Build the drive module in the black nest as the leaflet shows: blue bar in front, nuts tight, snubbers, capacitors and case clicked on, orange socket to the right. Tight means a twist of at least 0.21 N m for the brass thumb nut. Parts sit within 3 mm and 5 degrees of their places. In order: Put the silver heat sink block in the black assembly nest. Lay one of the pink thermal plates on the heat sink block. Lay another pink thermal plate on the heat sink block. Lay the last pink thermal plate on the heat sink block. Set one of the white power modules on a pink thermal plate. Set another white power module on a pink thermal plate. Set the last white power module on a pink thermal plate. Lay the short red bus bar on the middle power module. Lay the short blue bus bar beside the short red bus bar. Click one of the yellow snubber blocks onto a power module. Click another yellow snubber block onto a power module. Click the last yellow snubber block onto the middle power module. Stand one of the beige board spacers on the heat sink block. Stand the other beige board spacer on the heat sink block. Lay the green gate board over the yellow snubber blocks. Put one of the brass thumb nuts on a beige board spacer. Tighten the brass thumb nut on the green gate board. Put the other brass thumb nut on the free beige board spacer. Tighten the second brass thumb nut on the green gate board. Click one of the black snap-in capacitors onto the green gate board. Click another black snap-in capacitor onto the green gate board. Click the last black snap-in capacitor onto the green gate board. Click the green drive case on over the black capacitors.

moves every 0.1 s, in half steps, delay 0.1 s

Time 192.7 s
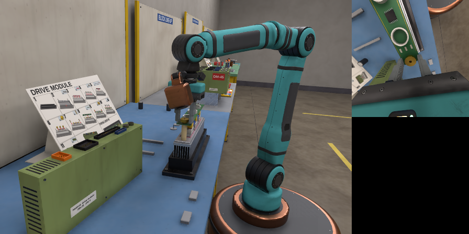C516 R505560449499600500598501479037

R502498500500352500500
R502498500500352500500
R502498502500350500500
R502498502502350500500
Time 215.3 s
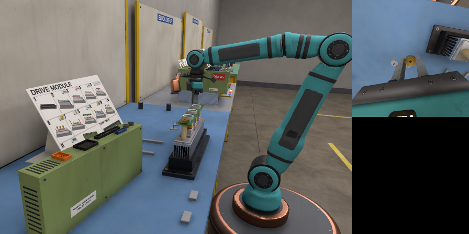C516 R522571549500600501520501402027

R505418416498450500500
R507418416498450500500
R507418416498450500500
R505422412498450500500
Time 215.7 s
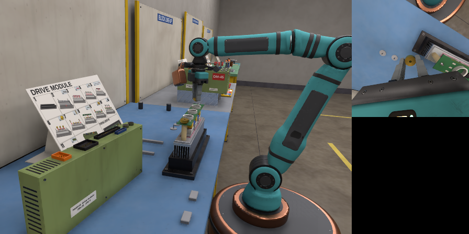C516 R523558535500600501546501411027

R505434406498452500500
R506454404500452500500
R505494420498460500500
R503530444498468500500
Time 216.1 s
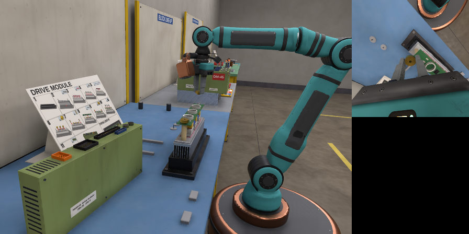C516 R524549521500600501568501427027

R502548470498480500500
R501544488
R502526496
hold
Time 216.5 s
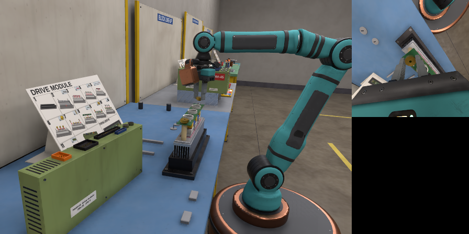C516 R524556517500600500574500433027

hold
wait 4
R498502500
R498508502500502500500
R498512502
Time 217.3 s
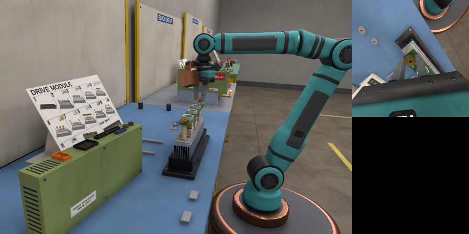C516 R524557517500600500574500433027

R500514502
hold
hold
hold
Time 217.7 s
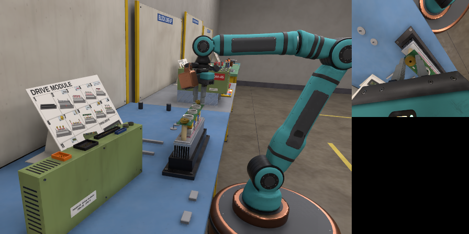C516 R524559517500600500573500432027

R500502500500542500500
R500502500500584500500
R500502500500620500500
R500502500500632500500
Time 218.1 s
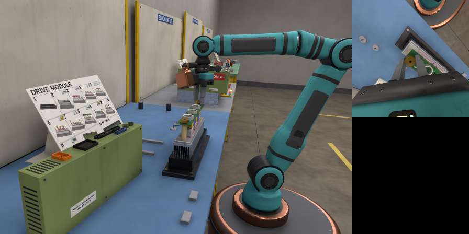C516 R524559517500600500546500411027

R500502500500636500500
R500502500500636500500
R500502502500636500500
R500502502500636500500
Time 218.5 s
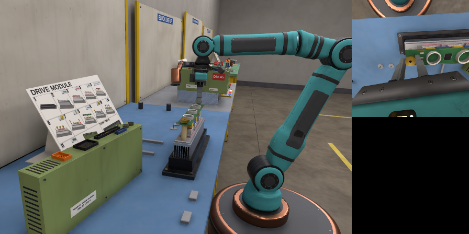C516 R524559517500600500474500404027

R500502502500636500500
R500502502500638500500
R500502502500638500500
R502502502500638500500
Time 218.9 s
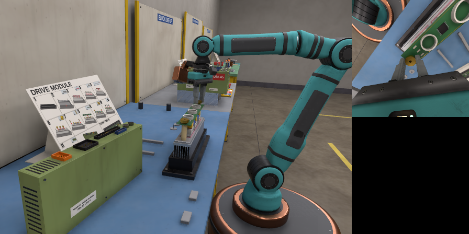C516 R524559517500600500414500448027

R502502502500636500500
R502502502502636500500
R502502502502636500500
R502502502502636500500
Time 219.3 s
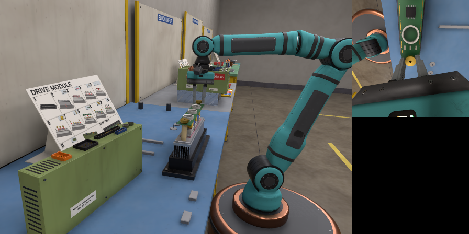C516 R523559517500600500402500521027

R502502502500638500500
R502502502500638500500
R502502502500638500500
R502502502500630500500
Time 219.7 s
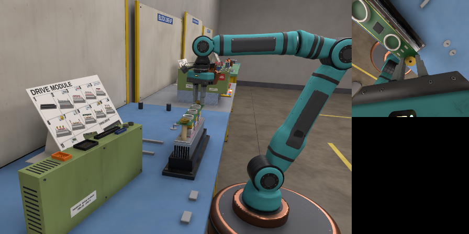C516 R523559517500600500444500583027

R502502502500594500500
hold
R502502502500520500500
hold
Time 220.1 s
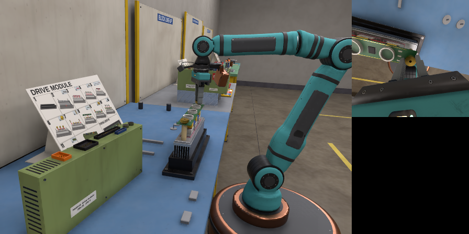C516 R523559517500600500481500598027

hold
hold
R502498500
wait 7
R502500500500454500515
R502502502502408500510
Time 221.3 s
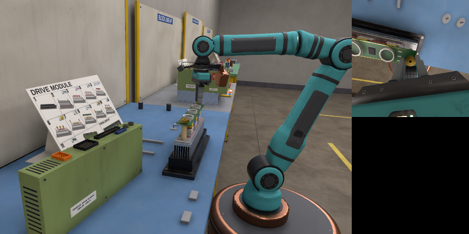C516 R523559517500600500482500598027

R502502502502368500500
R502500500502356500500
R502500500500352500500
R502498500500352500500
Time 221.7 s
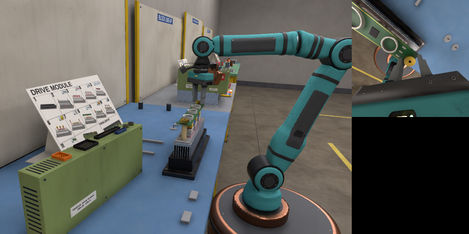C516 R523560517500600500424500564037

R502498500500350500500
R502498500500350500500
R502498498500350500500
R502498500500352500500
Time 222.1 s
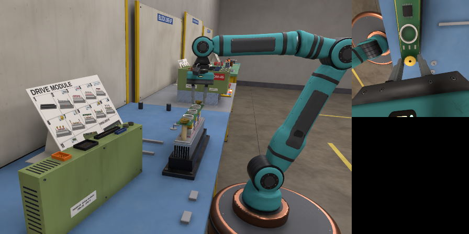C516 R523560517501600500401501486037

R502498500500352502500
R502498500500352502500
R502498500500352502500
R502498500500352500500
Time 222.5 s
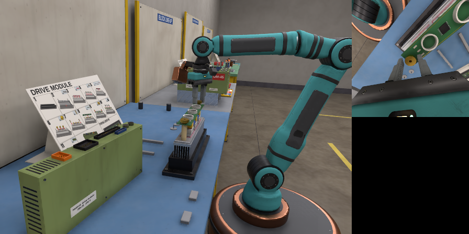C516 R523560517500600500443500418037

R502500500500352500500
R502500500500350500500
R502500498500350500500
R502498500500350500500
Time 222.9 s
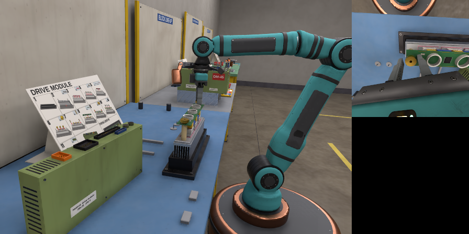C516 R524560517500600500523500403037

R500498500500352500500
R500498500498352498500
R500498500500352498500
R502498500500352498500
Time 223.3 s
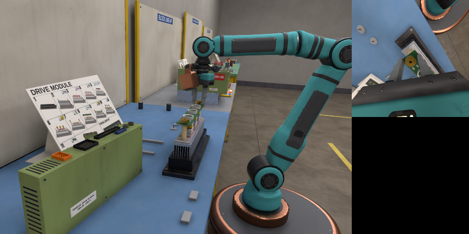C516 R523560517500600500587500451037

R502498500500352500500
R502498500500352500500
R502498500500352500500
R502498498500350498500
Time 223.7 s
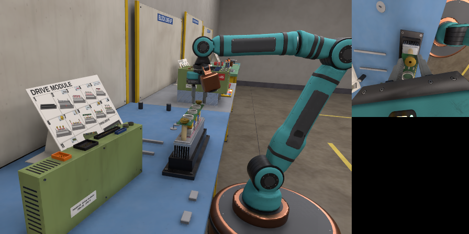C516 R524560518500600500595500531037

R502498498500350498500
R500498498500358498500
R500498500500398500500
R500498500500444500500
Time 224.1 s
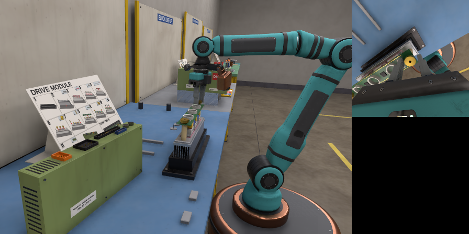C516 R524560517500600500542500591037

hold
R502500500
hold
R502500500500500500500
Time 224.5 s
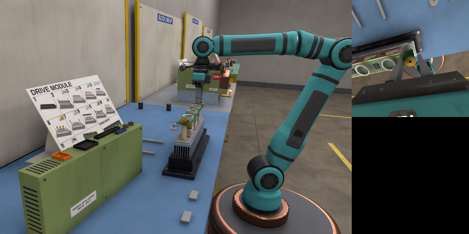C516 R523560517500600500527500596037

R502498500
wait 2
R502498500500546500481
R502498500500592500500
R502498500500632500500
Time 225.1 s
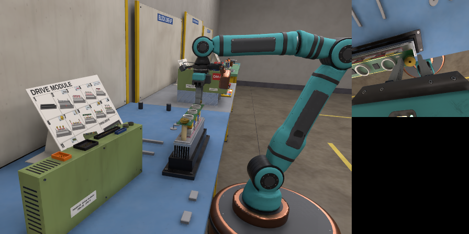C516 R524560517500600500537500593028

R502498500500646500500
R502498500500648500500
R502498500500650500500
R502498500500648500500
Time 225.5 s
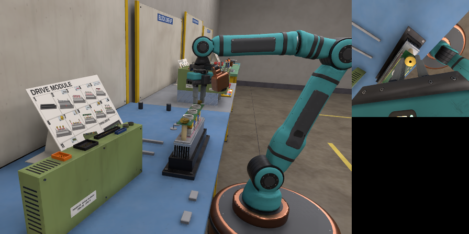C516 R524560517500600500592500539027

R502498500500650500500
R502498500500648500500
R502498500500650500500
R502498500500648500500
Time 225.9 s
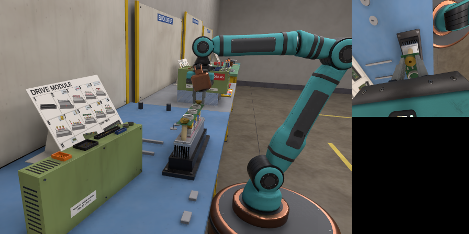C516 R524560517500600500591500458027

R502498500500648500500
R502500500500648500500
R502500500500650500500
R502500500500650500500
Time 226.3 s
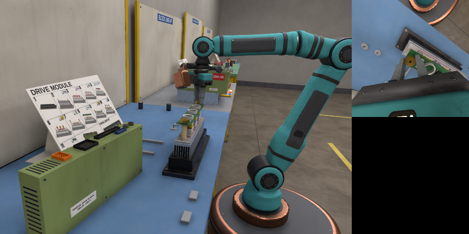C516 R524560517500600500530500405027

R502500500500650500500
R502500500500648500500
R502500500500648500500
R502500500500648500500
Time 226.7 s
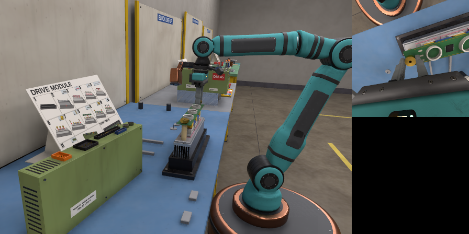C516 R524560517500600500449500414027

R502500500500648500500
R502500500500650500500
R502500500500650500500
R502500500500650500500
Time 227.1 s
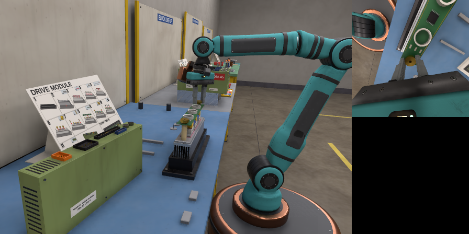C516 R524560517500600500402500479027

R502500500500648500500
R502500500500648500500
R502500500500648500500
R502500500500650500500
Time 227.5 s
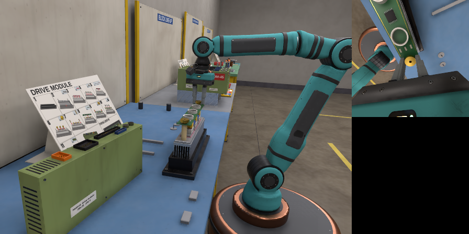C516 R524560517500600500419500558027

R502500500500642500500
R502500500500602500500
R502500500500558500500
hold
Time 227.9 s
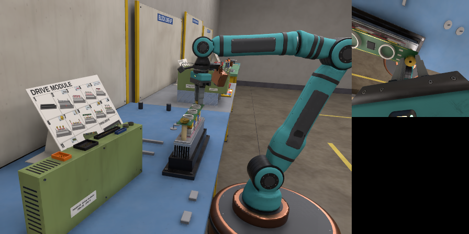C516 R524560517500600500477500597027

hold
hold
hold
R502500500500452500514
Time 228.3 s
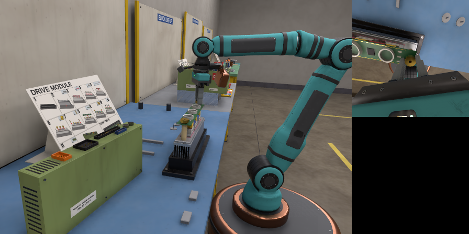C516 R524560517500600500482500598027

R502500500500406500510
R502500500500366500500
R500498500500354500500
R500498500500352500500
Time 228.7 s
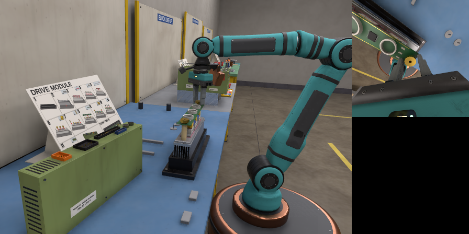C516 R524560517500600500430500572037

R502498500500352500500
R502498498500352500500
R502498498500350502500
R502498498500350502500
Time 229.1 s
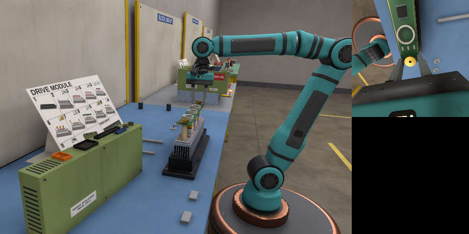C516 R523560517501600500400501497037

R502498500500350502500
R502498500500352500500
R502498500500352500500
R502498500500352500500
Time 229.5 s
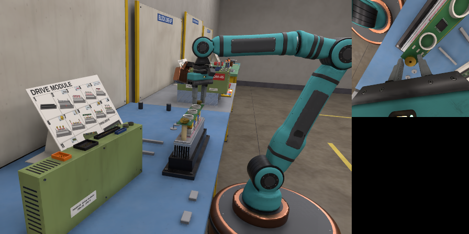C516 R524560517501600500435501424037

R502498500500350500500
R502498500500350500500
R500498500498350500500
R500498500498352500500
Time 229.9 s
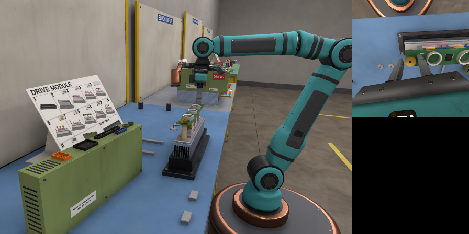C516 R524560517500600501513501401037

R502498500498352500500
R502498500500352500500
R502498500500352500500
R502498500500350500500
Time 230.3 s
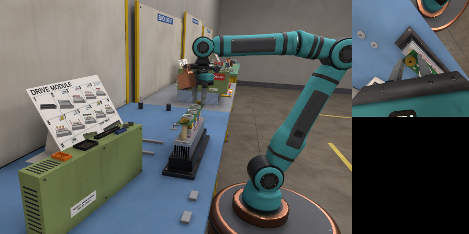C516 R524560517500600500582500443037

R500500500500350500500
R502500500500350500500
R500498500500352498500
R502498500500352498500
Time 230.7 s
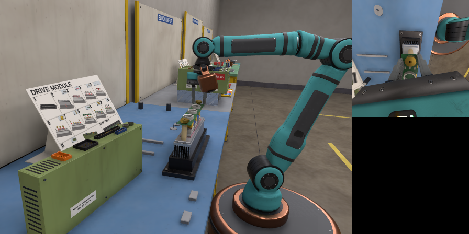C516 R524560517500600500597500522037

R500498500500352498500
R502498500500350500500
R502498498500358500500
R502498498500398500500
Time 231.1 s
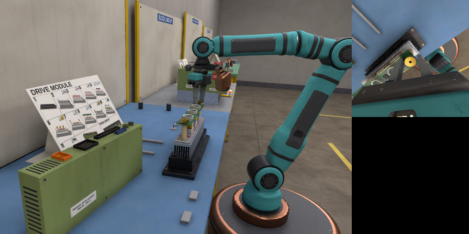C516 R524560518500600500549500587037

R502498498500442500500
hold
hold
hold
